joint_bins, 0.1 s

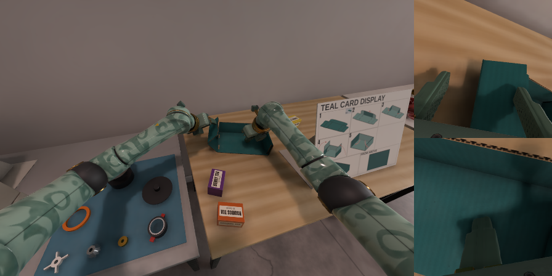R joints 70 9 -42 59 70 -98 -151, 694 -109 17, 32 18 -93, 51 -86 1, 0. L joints 64 25 -52 92 51 -71 -92, 687 93 85, 72 -31 -62, 6 -86 50, 78. Torso joints 237. Base. Head 9 43. Camera 191 13 476, 72 11 -68, 15 -99 0

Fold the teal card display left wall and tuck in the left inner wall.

128 128 128 128 128 128 128 0 127 125 128 125 128 134 127 186 128 128 128 128 128 128
